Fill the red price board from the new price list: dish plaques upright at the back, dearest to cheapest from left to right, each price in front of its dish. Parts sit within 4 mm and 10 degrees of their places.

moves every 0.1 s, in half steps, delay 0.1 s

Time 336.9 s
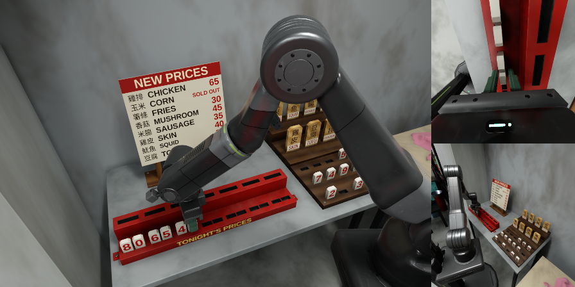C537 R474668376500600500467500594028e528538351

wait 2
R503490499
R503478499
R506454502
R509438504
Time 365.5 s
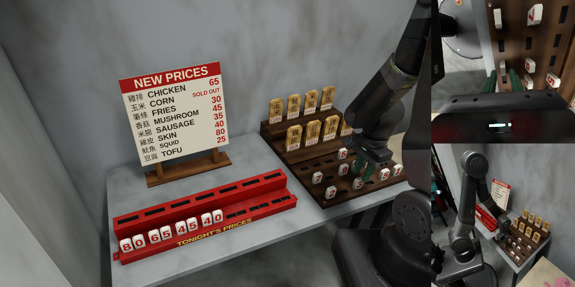C537 R606662411500600500467500594028e594517382

R500538500
R501532498
R501520498
R501510498
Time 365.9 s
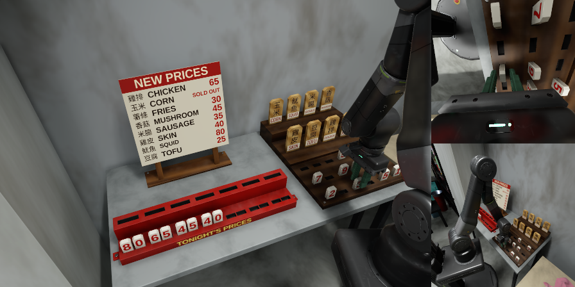C537 R606669412500600499467501594028e593521391

hold
hold
R499498497500500500472
hold
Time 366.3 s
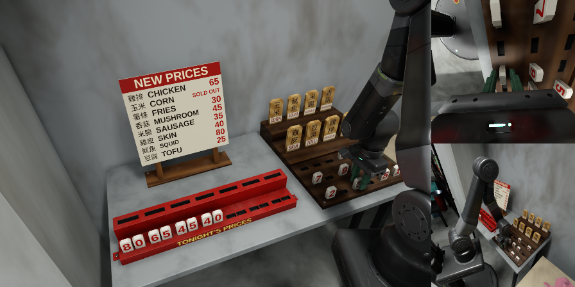C537 R606669411500600500467500594026e593522391

hold
hold
R500498500
R500490500
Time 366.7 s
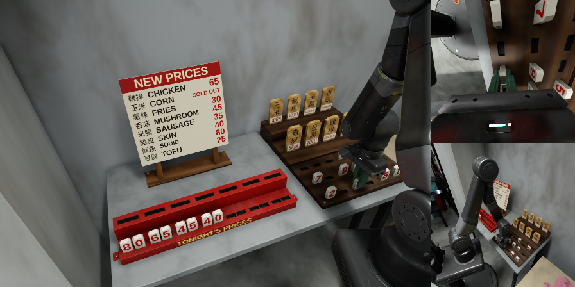C537 R606669412500600500467500594011e593521391

R500480500
R498454499
R495432497
R484424495
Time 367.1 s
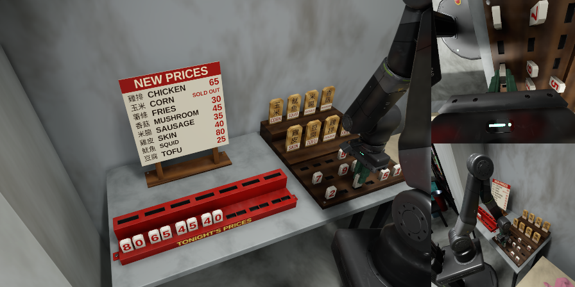C537 R605658411500600500467500594011e595516380

R472432492
R453456488
R436480485
R418494480
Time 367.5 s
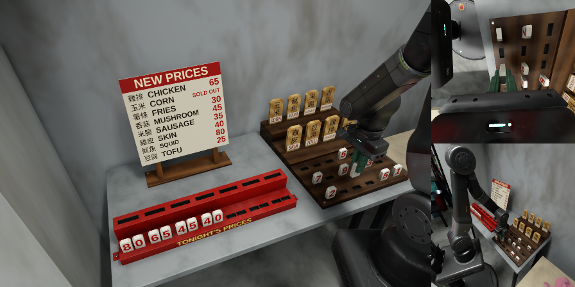C537 R596650409501600500467500594011e593511365

R405498477
R399500475
R396502476
R395504475
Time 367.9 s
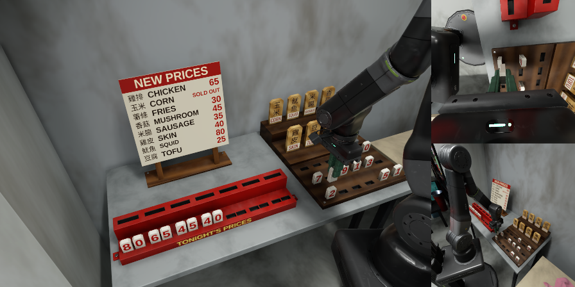C537 R575650404501600500467500594011e586511361

R395508475
R395512475
R395512475
R395514475
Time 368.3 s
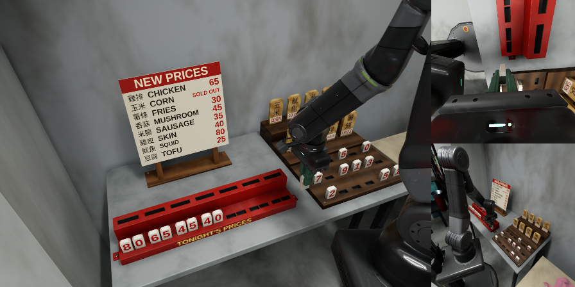C537 R553652398501600500467500594011e575513360

R395514475
R395516475
R395516475
R396514476
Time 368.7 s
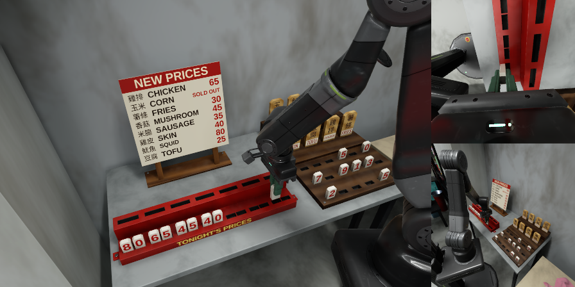C537 R527656392501600500467500594011e561517358

R399514475
R407514478
R418514480
R436514485
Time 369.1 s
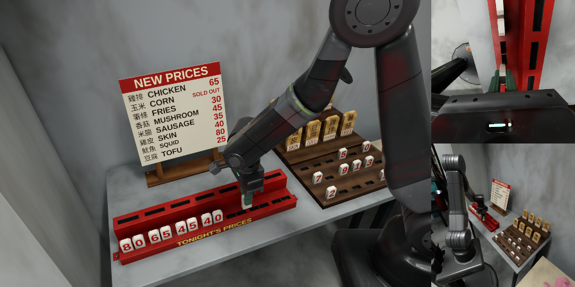C537 R510659388501600500467501594011e549522356

R453512488
R471510493
R486506496
R497504498
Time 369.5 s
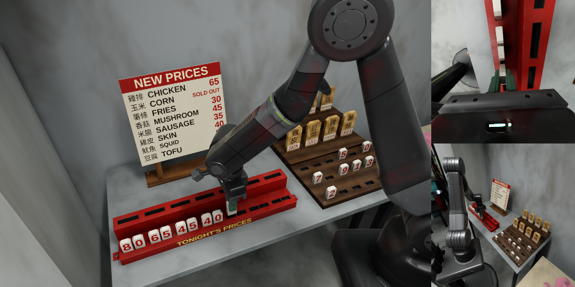C537 R502661386500600500467501594011e544525356

hold
R502500501
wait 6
R504498500
hold
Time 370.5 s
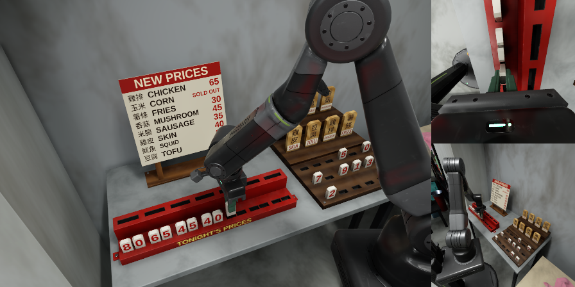C537 R503661386500600500467500594011e544526356

hold
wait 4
R500502500
R500506500
R500510500
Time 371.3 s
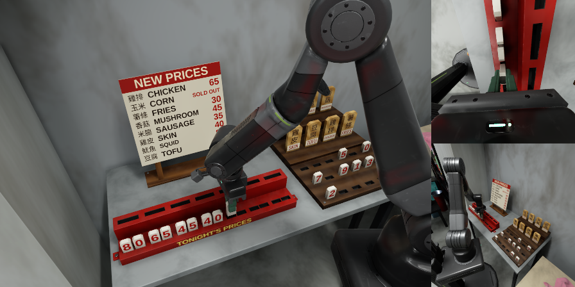C537 R503662386500600500467501594011e544526356

R502510501
R503510499
R503510499
R503510499
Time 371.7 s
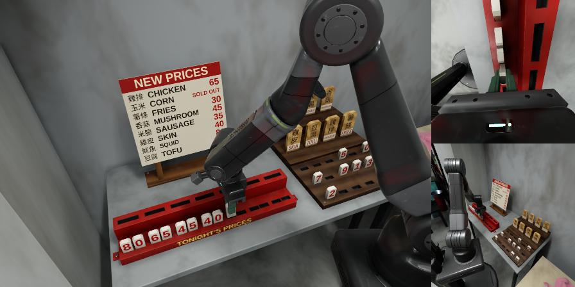C537 R502664386500600500467500594011e542527357

R502510501
R502510501
R500510500
R501508498502500501517
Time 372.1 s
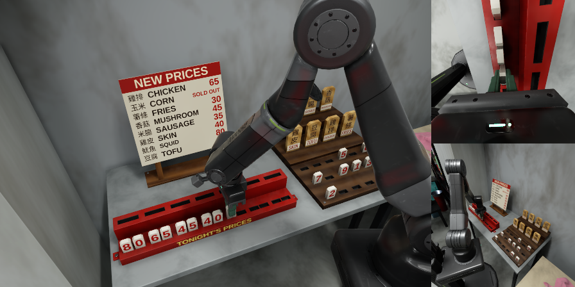C537 R502667386500600500467500594011e540529357

hold
hold
hold
hold
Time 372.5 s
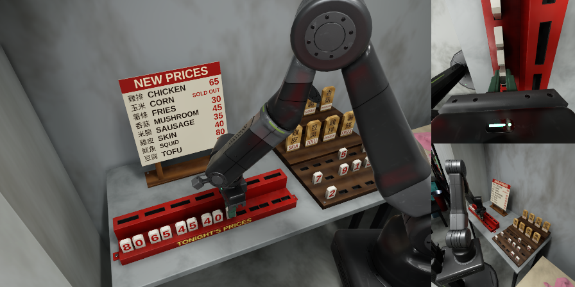C537 R502667386500600500467500594028e540529357

hold
hold
hold
hold
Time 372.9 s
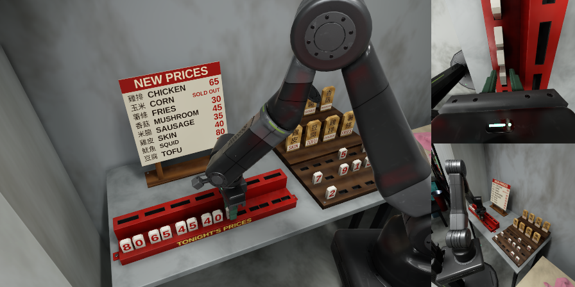C537 R502667386500600500467500594028e540529357

hold
R502490501
R502480501
R506456502
R511440505
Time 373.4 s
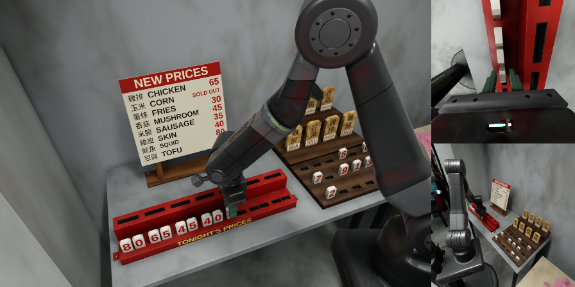C537 R503663386500600500467500594028e543526356

R521444511
R533460519
R551478528
R566492538
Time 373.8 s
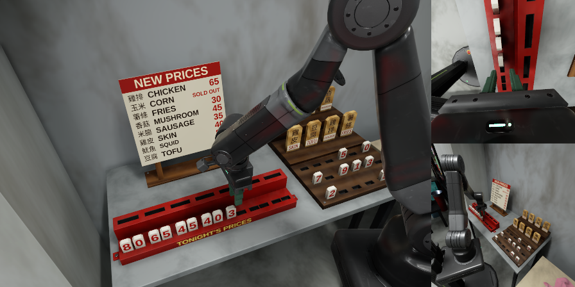C537 R509654390500600500467500594028e553520356

R579498547
R588500552
R594500554
R594500554
